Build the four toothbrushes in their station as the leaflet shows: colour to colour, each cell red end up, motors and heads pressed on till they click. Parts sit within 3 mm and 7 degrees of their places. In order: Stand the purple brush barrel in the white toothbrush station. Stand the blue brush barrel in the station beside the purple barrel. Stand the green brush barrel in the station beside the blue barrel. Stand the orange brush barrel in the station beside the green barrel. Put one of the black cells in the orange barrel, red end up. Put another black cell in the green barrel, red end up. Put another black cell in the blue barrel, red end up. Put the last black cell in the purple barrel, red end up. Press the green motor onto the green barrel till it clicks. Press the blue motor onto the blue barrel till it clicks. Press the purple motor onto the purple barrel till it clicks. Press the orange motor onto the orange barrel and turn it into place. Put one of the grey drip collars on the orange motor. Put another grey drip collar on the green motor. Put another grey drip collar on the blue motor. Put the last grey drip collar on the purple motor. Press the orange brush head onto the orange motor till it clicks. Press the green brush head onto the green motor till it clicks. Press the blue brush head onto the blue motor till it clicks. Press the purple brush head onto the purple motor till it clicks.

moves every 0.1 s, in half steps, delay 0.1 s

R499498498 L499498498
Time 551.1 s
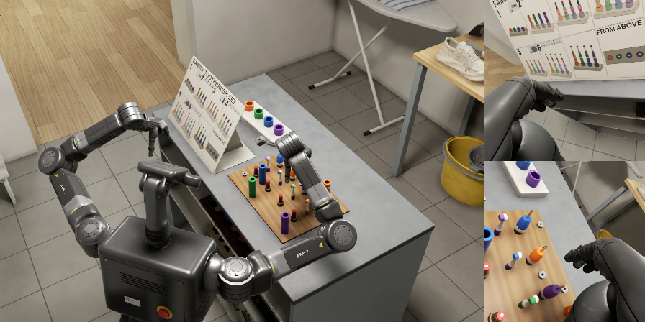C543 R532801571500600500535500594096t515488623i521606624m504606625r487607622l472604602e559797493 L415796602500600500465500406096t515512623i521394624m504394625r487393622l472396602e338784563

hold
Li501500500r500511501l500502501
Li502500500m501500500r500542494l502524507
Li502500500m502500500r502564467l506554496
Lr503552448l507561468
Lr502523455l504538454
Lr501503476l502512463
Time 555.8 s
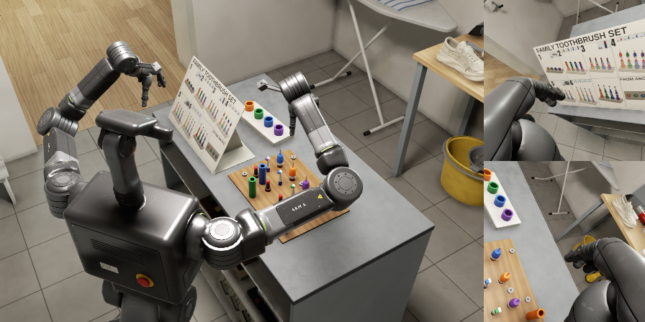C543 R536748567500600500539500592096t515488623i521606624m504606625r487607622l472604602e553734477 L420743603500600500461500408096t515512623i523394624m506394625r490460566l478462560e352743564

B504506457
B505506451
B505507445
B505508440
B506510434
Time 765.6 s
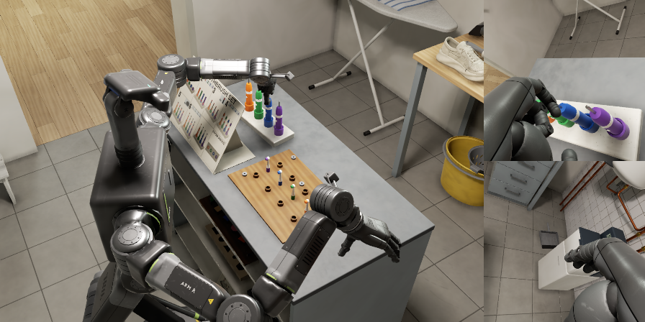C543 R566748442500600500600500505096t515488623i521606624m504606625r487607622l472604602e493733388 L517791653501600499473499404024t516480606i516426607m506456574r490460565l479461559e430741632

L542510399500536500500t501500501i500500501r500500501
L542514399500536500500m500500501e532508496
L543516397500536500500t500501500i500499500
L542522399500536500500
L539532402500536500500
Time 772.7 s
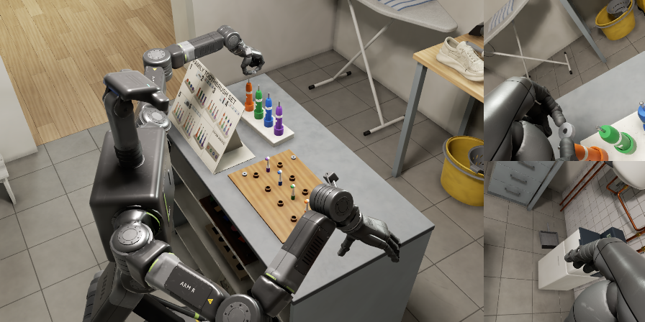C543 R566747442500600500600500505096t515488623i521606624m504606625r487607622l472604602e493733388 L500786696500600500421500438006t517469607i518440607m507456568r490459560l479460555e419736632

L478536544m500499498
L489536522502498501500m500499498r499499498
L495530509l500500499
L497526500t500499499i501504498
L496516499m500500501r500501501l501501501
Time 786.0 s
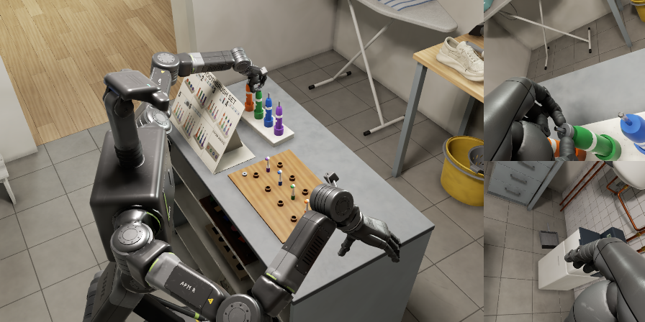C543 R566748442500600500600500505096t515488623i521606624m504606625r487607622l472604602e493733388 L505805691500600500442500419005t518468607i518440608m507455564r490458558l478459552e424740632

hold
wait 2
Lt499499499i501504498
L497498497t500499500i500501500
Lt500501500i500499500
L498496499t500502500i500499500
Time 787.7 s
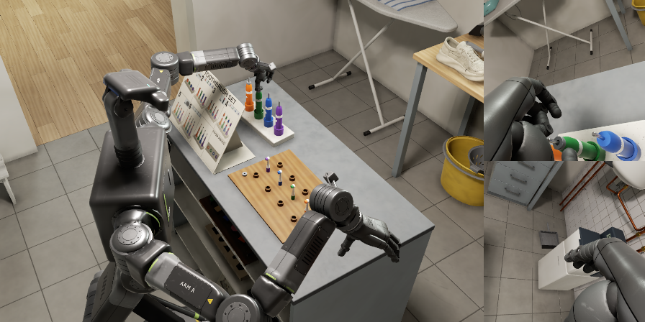C543 R566748442500600500600500505096t515488623i521606624m504606625r487607622l472604602e493733388 L515795678500600500447500415024t516480606i516426607m507456573r490459563l478461558e428741632

L561518410500484500500r500500502l500500501e552526495
L560520412500482500500
L557518412500482500500r500500502
L552522408500482500500
L545522407500482500500
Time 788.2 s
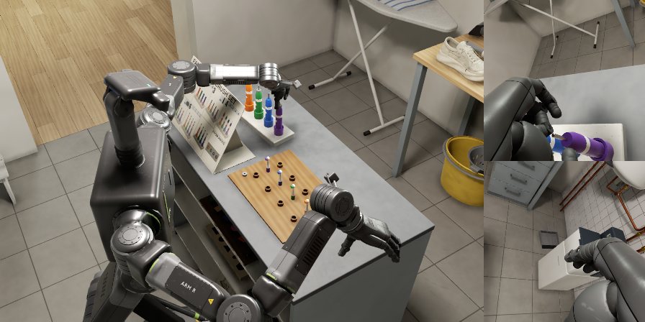C543 R566748442500600500600500505096t515488623i521606624m504606625r487607622l472604602e493733388 L531800655500600500461500408024t516480606i516426607m507456574r490459566l478461559e443749629

L532524407500480500500
L492524414500480500500
L447524426500480500500
L419524438500480500500
L410526442499480502500
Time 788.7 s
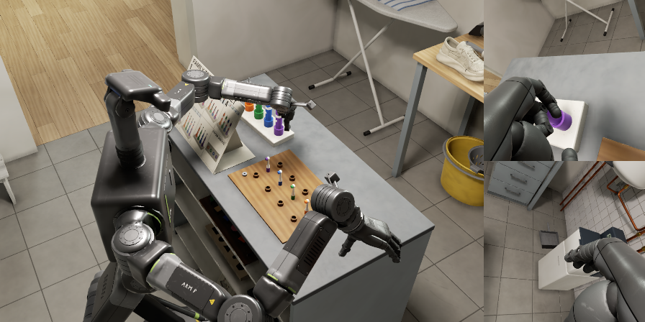C543 R566748442500600500600500505096t515488623i521606624m504606625r487607622l472604602e493733388 L532807634500600501476501403024t516480606i516426607m507456574r490459566l478461559e448753627

L411530445499482502500
L412534443499482502500
L413538444499482502500
L415542446499482502500
L418550448499484502500e485502503
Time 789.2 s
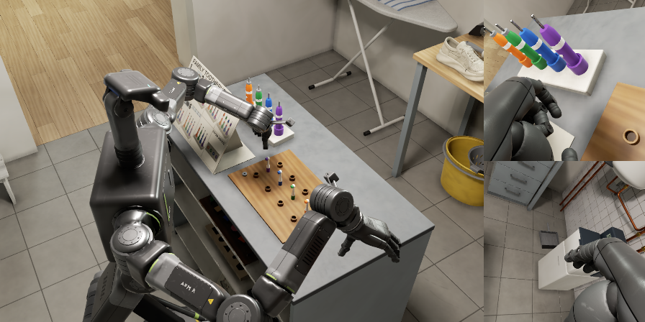C543 R566748442500600500600500505096t515488623i521606624m504606625r487607622l472604602e493733388 L510815619501600501494501400024t516480606i516426607m507456574r490459566l478461559e439753629

L422556452499486502500e492504501
L437560462499488502500
L454560471499492502500
L470552480499494502500
L482544487
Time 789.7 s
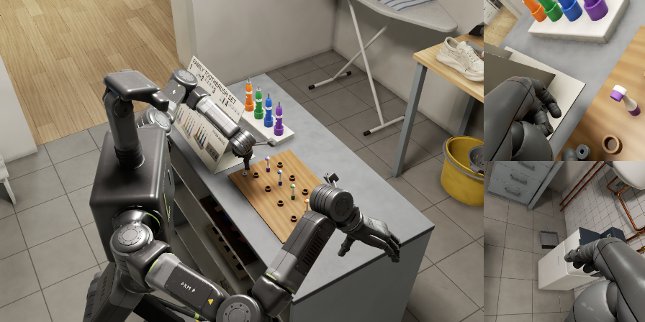C543 R566748442500600500600500505096t515488623i521606624m504606625r487607622l472604602e493733388 L492830608501600501505501400024t516480606i516426607m507456574r490459566l478461559e437756629

L491536495500498500500
L495528496500498500500
L497516497
hold
hold
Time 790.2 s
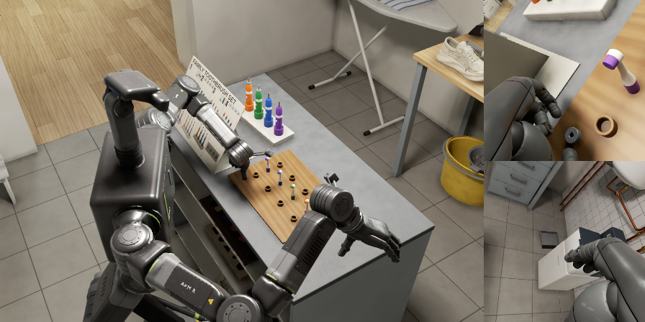C543 R566748442500600500600500505096t515488623i521606624m504606625r487607622l472604602e493733388 L490840607500600500508500400024t516480606i516426607m507456574r490459566l478461559e438760628

hold
L498510499t501496500i501505500
L498522499
L498524499
L498518499t500497500i500505500
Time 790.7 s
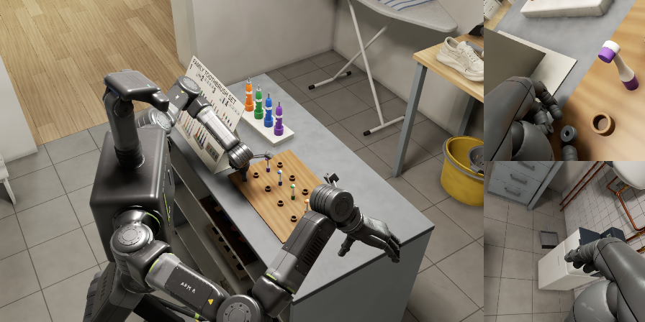C543 R566748442500600500600500505096t515488623i521606624m504606625r487607622l472604602e493733388 L490843607500600500508500400019t517477606i517431607m507456574r490459566l478461559e438761628

hold
Lt500497501i500504501
L497502500t500497501i500504501
Lt500497500i500504501
Lt500496500i500504501
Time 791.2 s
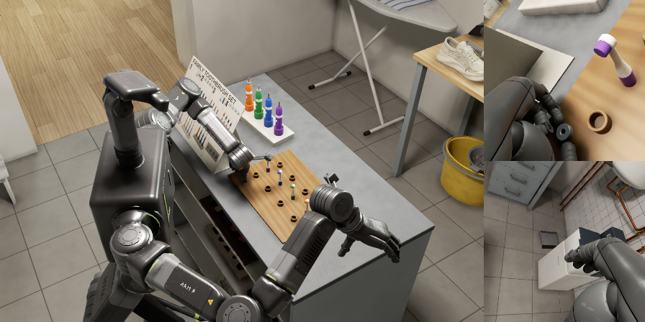C543 R566748442500600500600500505096t515488623i521606624m504606625r487607622l472604602e493733388 L490844607500600500508500400012t517474606i518436607m507456574r490459566l478461559e439762627

Lt501496500i501504501
Lt501496500i501504500
Lt500496500i500505500
L498496496t500500499i500501500
L498488496t500498499i500503499m500500498r500500498l501500498
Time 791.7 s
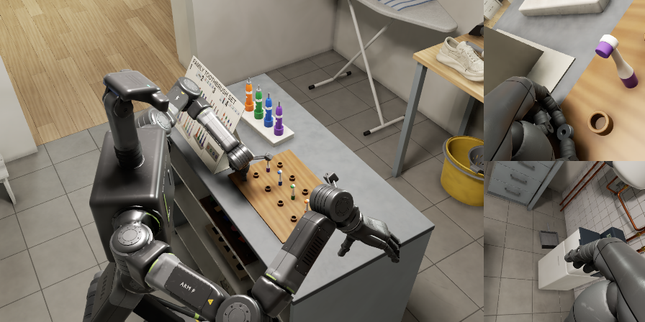C543 R566748442500600500600500505096t515488623i521606624m504606625r487607622l472604602e493733388 L490844607500600500508500400006t517470607i518440608m507456574r490459566l478461559e439762627

L500478500m500500497r500500497
L502468501t501496499i501504498m500500497l501500497
L507454504i501505498m500500497r500500497
L519442511500502500500m500500497r500500497l500500498
L539432523500504500500t500497498m500500497l500500498
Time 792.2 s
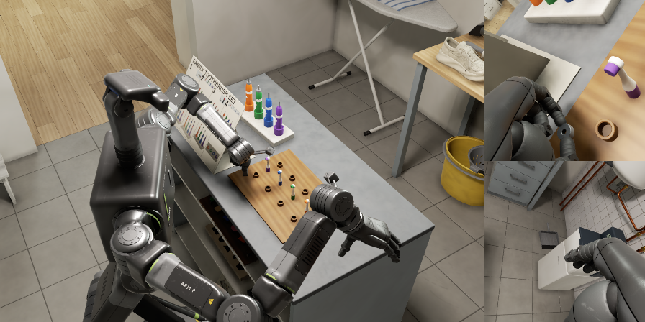C543 R566748442500600500600500505096t515488623i521606624m504606625r487607622l472604602e493733388 L492834608500600500507500400005t518468607i518440608m507456569r490459562l479461556e437758629

L554428533500506500500m500500497r500500497l500500498
L566428540500506500500
L573434544500508500500m500500497r500499497l500499498
L577438545500508500500
L579442546500508500500
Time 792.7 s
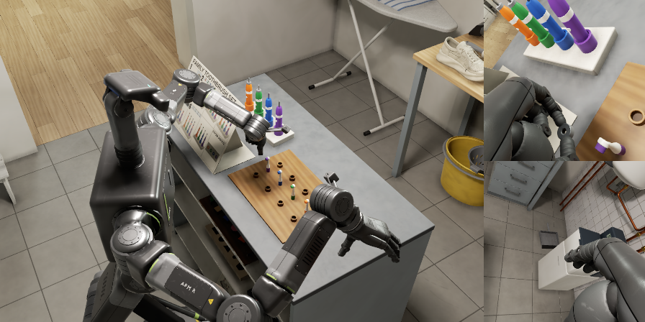C543 R566748442500600500600500505096t515488623i521606624m504606625r487607622l472604602e493733388 L508819618500600500502500400005t518468606i518440608m507456566r490459559l479460553e440754629

L580446548501508498500r499499499l500499499e539494491
L578448551501510498500
L564446557501510498500
L542446568501508498500
L508448580501508498500
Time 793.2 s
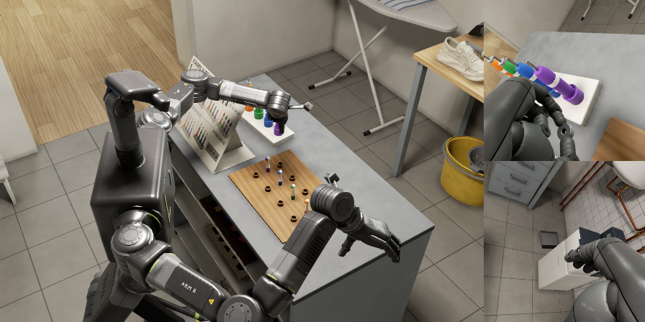C543 R566748442500600500600500505096t515488623i521606624m504606625r487607622l472604602e493733388 L527805632499600499494499400005t518468606i518440608m507456565r490458557l478459552e449753627

L479452590501510498500
L465454596501510498500
L463458595501508498500
L463462595501506498500
L467470591501506498500
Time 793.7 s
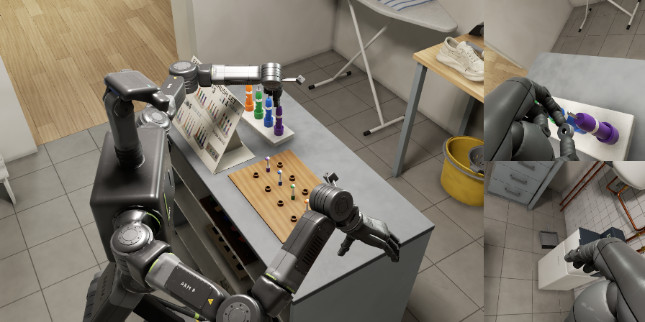C543 R566747443500600500600500505096t515488623i521606624m504606625r487607622l472604602e493733388 L521792659500600500485500401005t518468606i518440608m507456565r490458557l478459552e438746631

L470482585501506498500t499498498
L473496569
L480510548501502498500
L487520528
L492524512
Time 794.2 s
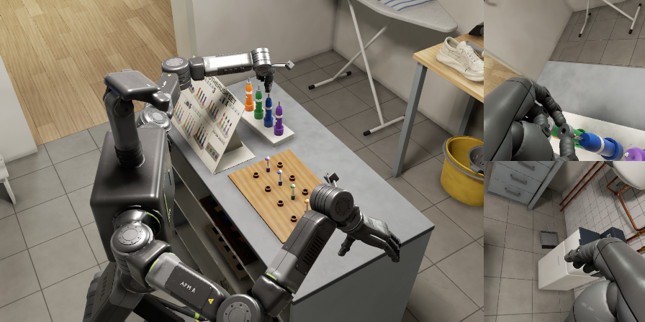C543 R566748443500600500600500505096t515488623i521606624m504606625r487607622l472604602e493733388 L516792676500600500482500402005t518468606i518440608m507456565r490458557l478459552e434744631

L496520502
L498510499
hold
hold
L497498497
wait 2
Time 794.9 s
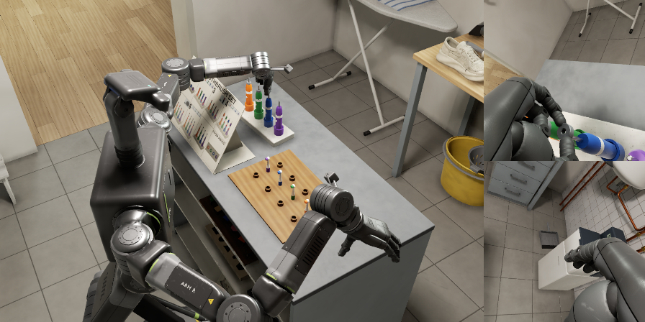C543 R566748442500600500600500505096t515488623i521606624m504606625r487607622l472604602e493733388 L515797677500600500482500402005t518468606i518440608m507456565r490458557l478459552e433744631

L497500497
L495504496
L495504496
L497502497
L497512497
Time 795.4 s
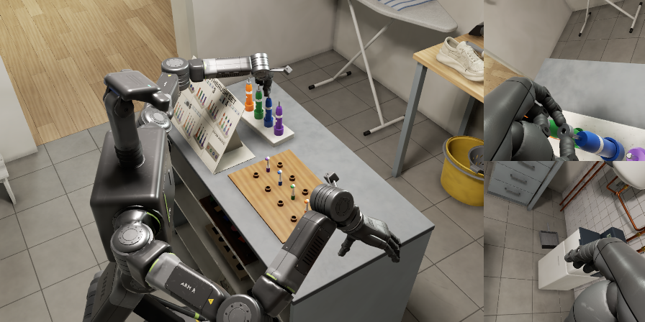C543 R566748442500600500600500505096t515488623i521606624m504606625r487607622l472604602e493733388 L515798677500600500482500402005t518468606i518440608m507456565r490458557l478459552e433744631

L497524497
L498528499
L498526499
L498520499
L497516497
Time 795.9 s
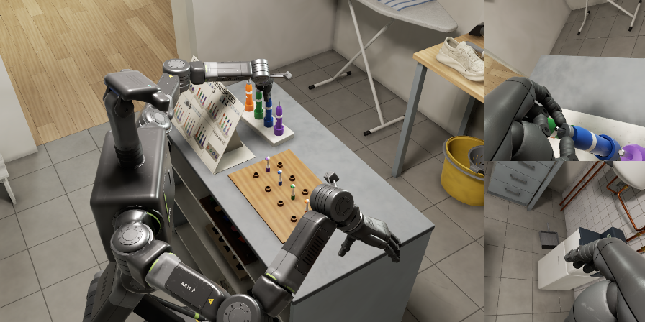C543 R566748442500600500600500505096t515488623i521606624m504606625r487607622l472604602e493733388 L515805677500600500482500402005t518468606i518440608m507456565r490458557l478459552e433745631

Lt499498499i501506497
hold
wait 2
Lt500499500i501503499
Lt501500500i500501500
L500498497t500501500i500499500
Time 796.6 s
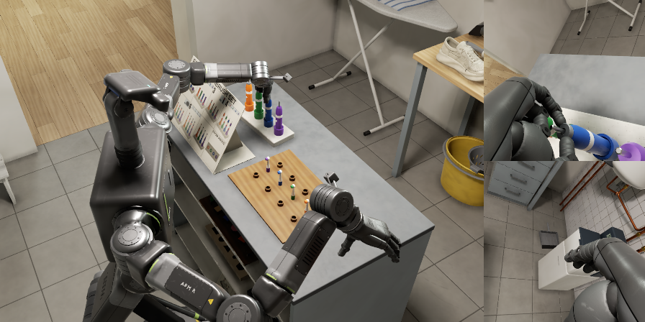C543 R566748442500600500600500505096t515488623i521606624m504606625r487607622l472604602e493733388 L515806677501600500482500402006t518468606i518439608m507456565r490458557l478459552e434746631

Lt500502500i500498500
L498494499t500503501i500498500
L497488497t500504501i500497500
L497470497t499509500i499491500m500501504r500501502l500501502
L498456493t498511501i498489499m500500506r501503503l500501504
L500448476t499507500m500500506r500501506l500501503
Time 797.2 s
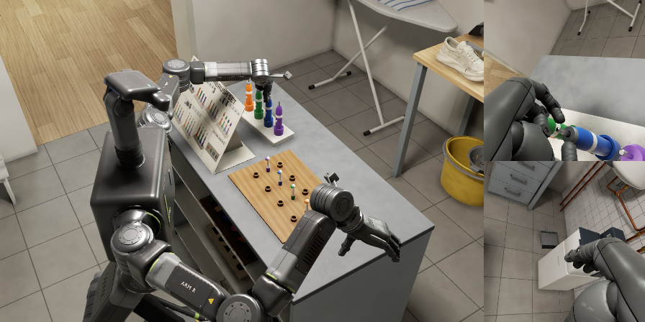C543 R566748443500600500600500505096t515488623i521606624m504606625r487607622l472604602e493733388 L515802677501600500482500402016t517476607i518432608m507457567r490459559l478459553e433745631

L501454453t500502499m499500505
L503480426500502500500m499500504l500500502
L502508405r500500502
L503528398500502503500r500500502
L507536396499504502500l501500502
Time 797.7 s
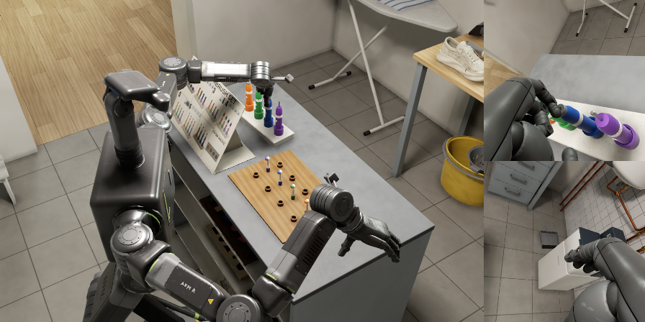C543 R566748442500600500600500505096t515488623i521606624m504606625r487607622l472604602e493733388 L516799657500600501481501402024t517480606i516426607m506456574r490460565l478460557e431744632

L513542395r500500501e524514497
L518542399500502500500
L528540403500502500500l500501501
L533544402499504502500
L541544406
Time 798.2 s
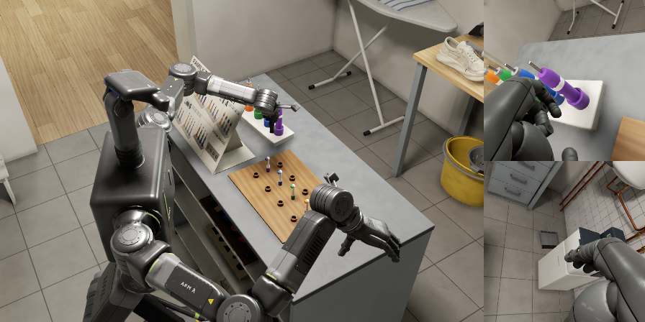C543 R566748442500600500600500505096t515488623i521606624m504606625r487607622l472604602e493733388 L522810631500600500478500402024t517480606i516426607m506456574r490460566l478461559e441751629

L547542408500504500500
L552540415
L556542416500504500500e575542459
L560542420e576538452
L565540424e577536444
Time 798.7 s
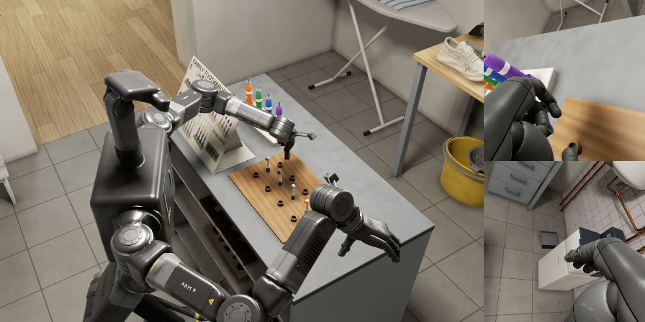C543 R566748442500600500600500505096t515488623i521606624m504606625r487607622l472604602e493733388 L535821611500600500475500403024t517480606i516426607m506456574r490460566l478461559e456761622

L568540427500502500500
L570538431501504498500
L566536438
L557532449
L544526461
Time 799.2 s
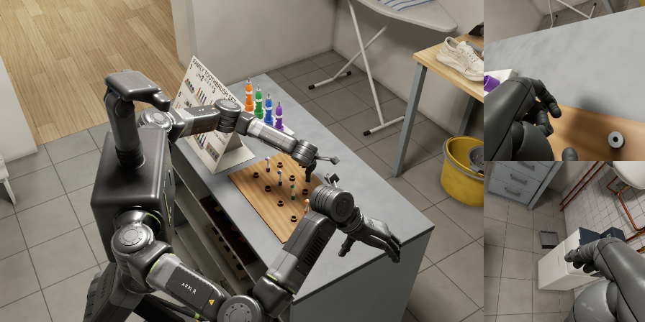C543 R566748442500600500600500505096t515488623i521606624m504606625r487607622l472604602e493733388 L553832593499600501474500403024t517480606i516426607m506456574r490460566l478461559e475770605

L531524473498502499500
L519524484
L509524492
L503516497
hold
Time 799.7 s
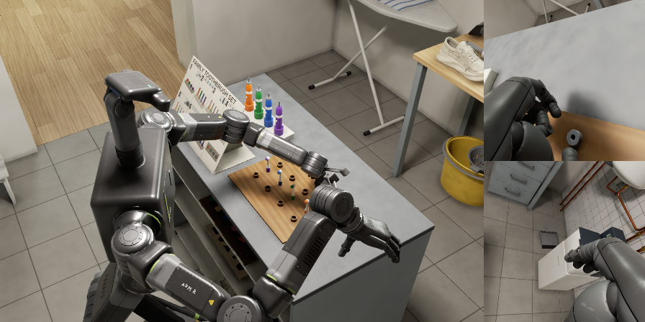C543 R566748442500600500600500505096t515488623i521606624m504606625r487607622l472604602e493733388 L560839587500600500473500404024t517480606i516426607m506456574r490460566l478461559e482774595

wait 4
L497498500
hold
hold
L494510500t500496500i501505500
L494524500
L496524499
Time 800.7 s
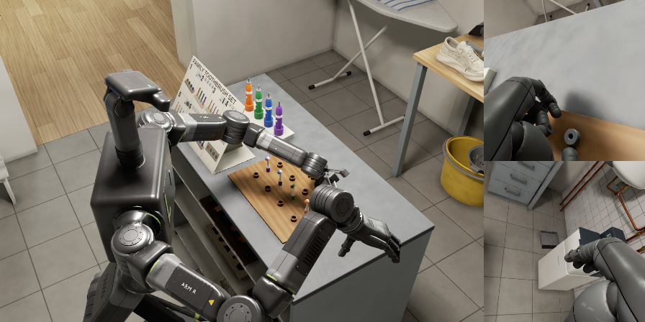C543 R566748442500600500600500505096t515488623i521606624m504606625r487607622l472604602e493733388 L559841587500600500473500404021t517478606i517429607m506456574r490460566l478461559e482775595

L498516499t500497500i500505500
L497508500
Lt500498500i500504501
Lt500497500i500504501
Li500504501
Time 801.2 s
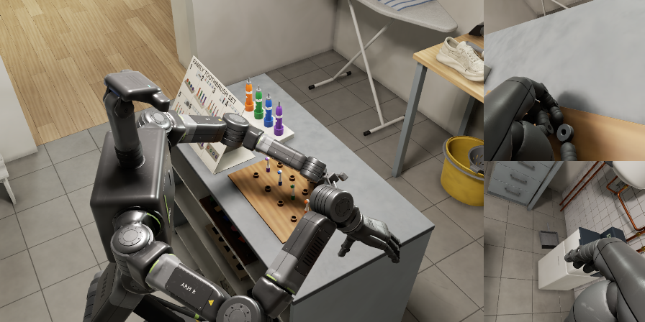C543 R566748442500600500600500505096t515488623i521606624m504606625r487607622l472604602e493733388 L559844587500600500473500404014t517474606i518434607m506456574r490460566l478461559e482776594

Lt501497501i501504501
Lt501497501i501504501
L497504497t500496501i500504501
Lt500496500i500504501
L498498499t500496500i500505501
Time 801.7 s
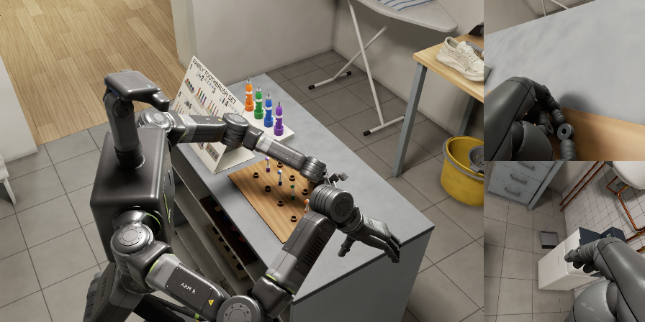C543 R566748442500600500600500505096t515488623i521606624m504606625r487607622l472604602e493733388 L559844587500600500473500404007t517470607i518439608m506456574r490460566l478461559e482776594

L496490499t501500499i500501499
L496480499t501498498i501503498m500500497r500500498l501500498
L496470505i501503497r500500497
L491460516t500496498i500504498m500500497l501499497e496478523
L483454533t500497499i500505498m500500497r500500497
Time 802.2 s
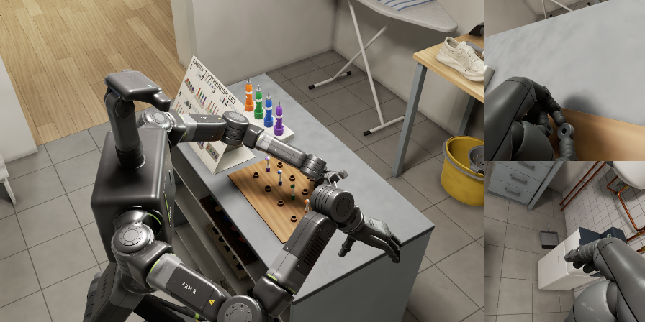C543 R566748442500600500600500505096t515488623i521606624m504606625r487607622l472604602e493733388 L559841588500600500473500404005t518469606i519440608m506456572r490460564l479461558e481775595

L474450554m500500497r500500497l501500498
L467448569m500500497l500500498
L462444581m500500497r500500497l500500498
L460442584
L460442584m500499497r500499498l500499498
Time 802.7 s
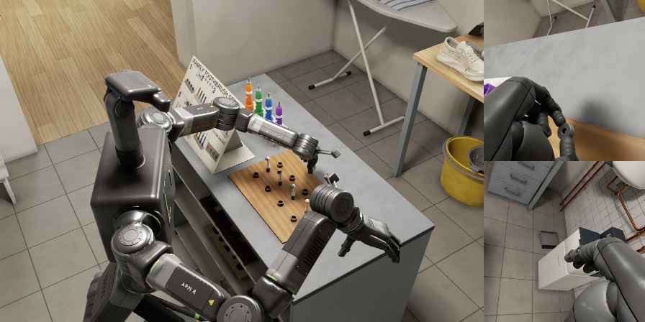C543 R566748442500600500600500505096t515488623i521606624m504606625r487607622l472604602e493733388 L552826605500600500473500404005t518468606i518440608m506456567r490460560l479460554e470766612

L461442582e450458549
L461444582
L460442584r500499499
L461444582
L461442582
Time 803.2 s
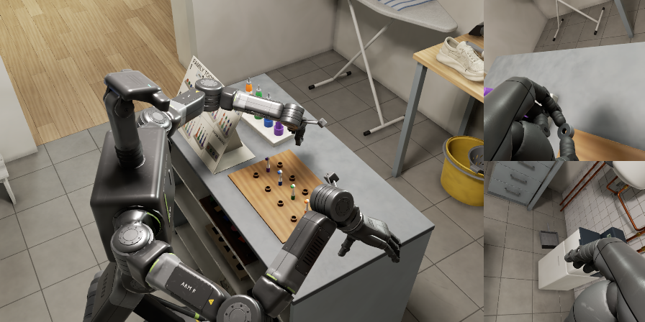C543 R566748442500600500600500505096t515488623i521606624m504606625r487607622l472604602e493733388 L542813625500600500473500404005t518468607i518440608m506455564r490459558l478459553e459758622

L461442582
L461442580
L460444581
L462448578
L465458572
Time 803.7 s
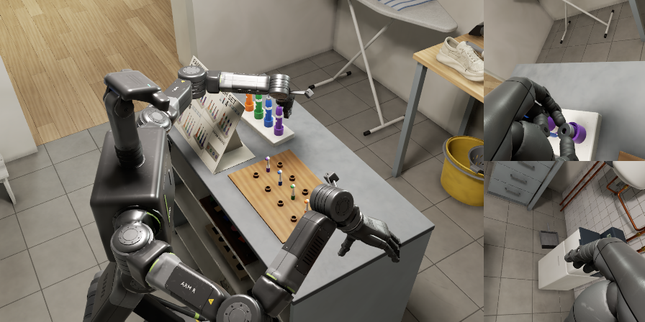C543 R566748442500600500600500505096t515488623i521606624m504606625r487607622l472604602e493733388 L531798649500600500473500404005t518468607i518440608m506455564r490458558l478459552e444748629

L471470562
L477488546
L484502531
L490514515
L495518506
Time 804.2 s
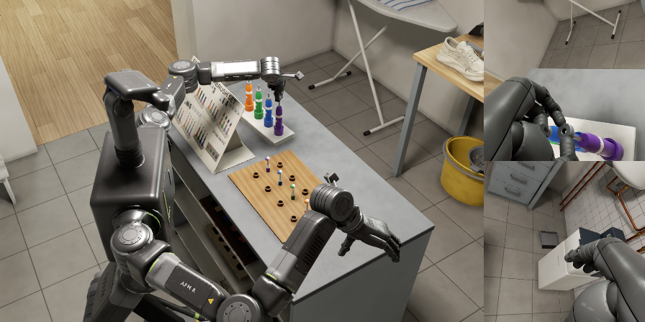C543 R566748443500600500600500505096t515488623i521606624m504606625r487607622l472604602e493733388 L526794662500600500473500404005t518468607i518440608m506455564r490458558l478459552e439746630

L496512499
hold
hold
Lt499498499
hold
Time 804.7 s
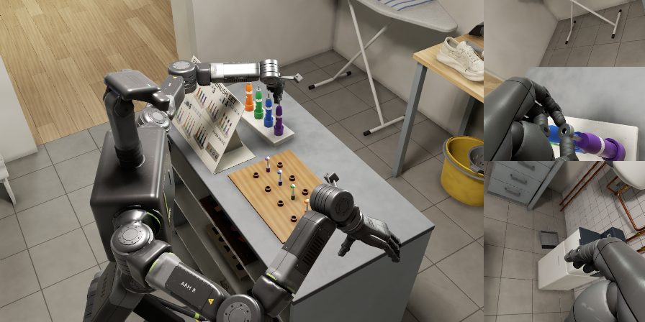C543 R566748442500600500600500505096t515488623i521606624m504606625r487607622l472604602e493733388 L525797663500600500473500404005t518468607i518440608m506455564r490458558l478459552e439746630

hold
L500496497
hold
L498496496
L498496496
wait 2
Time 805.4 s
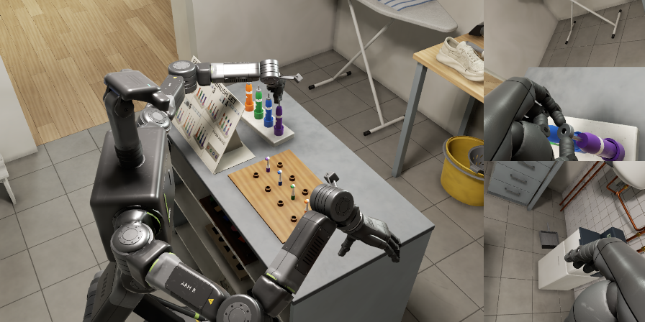C543 R566748442500600500600500505096t515488623i521606624m504606625r487607622l472604602e493733388 L525797663500600500473500404005t517468607i518440608m506455564r490458558l478459552e439746630

L497500497
L494502498
L494502498
L496504499
L497514497
L497524497
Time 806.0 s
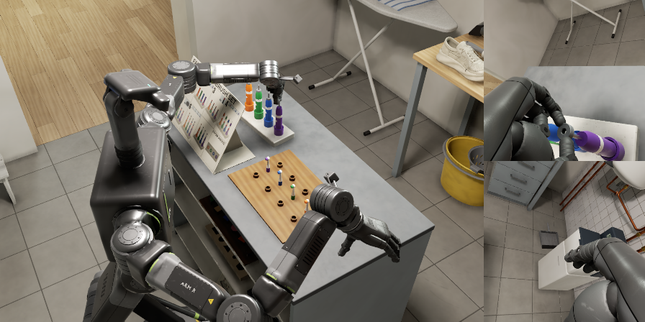C543 R566748442500600500600500505096t515488623i521606624m504606625r487607622l472604602e493733388 L525798663500600500473500404005t517468607i518440608m506455564r490458558l478459552e438747630

L498528499
L498526499
L497522497
L498516496
hold
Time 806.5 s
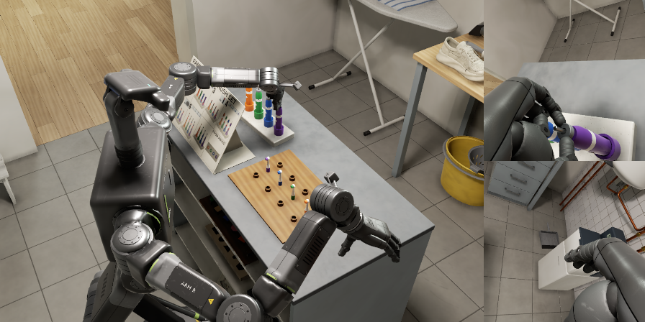C543 R566748442500600500600500505096t515488623i521606624m504606625r487607622l472604602e493733388 L525805663500600500473500404005t517468607i518440608m506455564r490458558l478459552e439748630

hold
L498500499
hold
Li501504498
Lt500499500i500502500
Lt500501500i500499500
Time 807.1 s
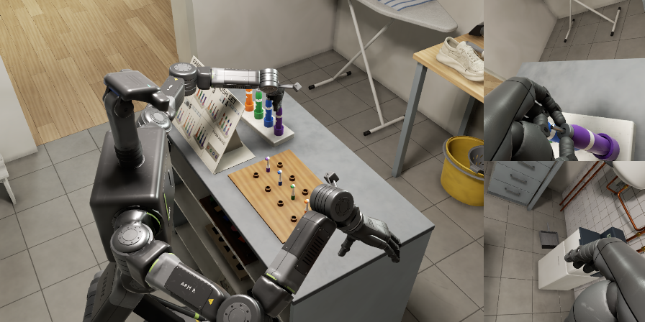C543 R566748442500600500600500505096t515488623i521606624m504606625r487607622l472604602e493733388 L525806663500600500473500404005t517468606i518440608m506455564r490458558l478459552e439748630

L497498497t500502500
L497496497t500503500i500498499
L498492499t500503501i500497500
L500486497t500506501i499493500m500500502r500500501l500500501
L498474496t500504500m500501505r500501504l500501504
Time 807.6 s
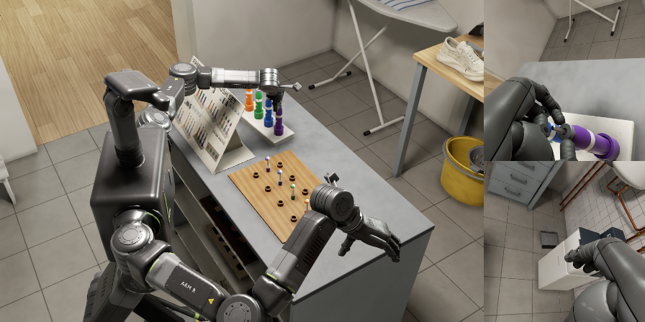C543 R566748443500600500600500505096t515488623i521606624m504606625r487607622l472604602e493733388 L525805663500600500473500404012t517472607i518435608m506455565r490458558l478459553e439748630

L497464497t500502499m500501507l500501503
L498458499i500499500m500501507l500500503
L498456499r500500502l500500503
L497456497m500500503r500500502l500500502
L497462497r500500502l500500502e499488502
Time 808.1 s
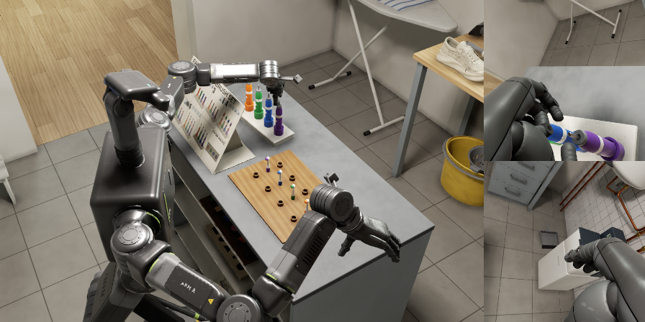C543 R566748442500600500600500505096t515488623i521606624m504606625r487607622l472604602e493733388 L525795663500600500473500404015t517475606i517432608m506457573r490459563l478460558e438746630

L498476499r500500502l501500501e504490501
Lr500500502
Lr500500502
Ll500501501
hold
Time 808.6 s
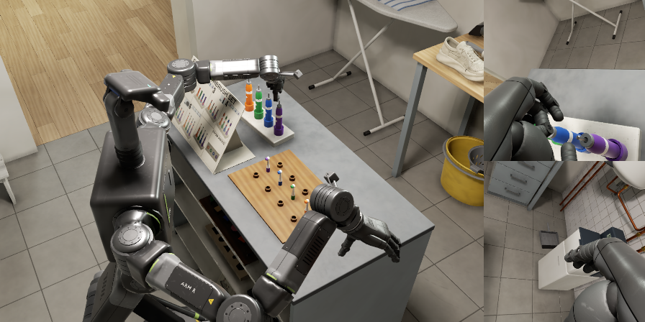C543 R566748443500600500600500505096t515488623i521606624m504606625r487607622l472604602e493733388 L525793663500600500473500404015t517475606i517432608m506457574r490459566l479461559e439745631

Lt500502504i500497506m500500504
Lt501512514i500485515m499495523
Lt501524518i501471516m499472544
Lt499532512i504469509m500448544
Lt499525504m501448527
Lt498513499i505492499m501466507
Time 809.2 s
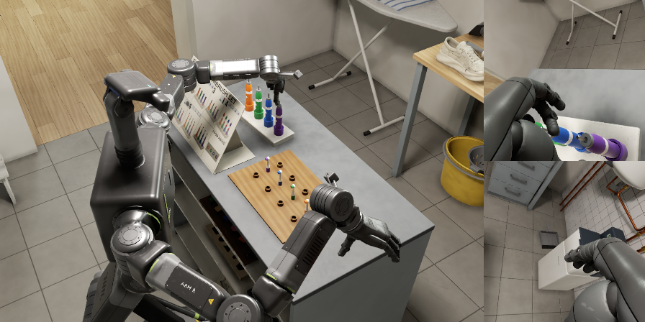C543 R566748442500600500600500505096t515488623i521606624m504606625r487607622l472604602e493733388 L525793663500600500473500404065t518497624i518403625m505433618r490459566l478461560e438745631

Lt498506498m501482500
hold
Li501499500
Lt500501500
hold
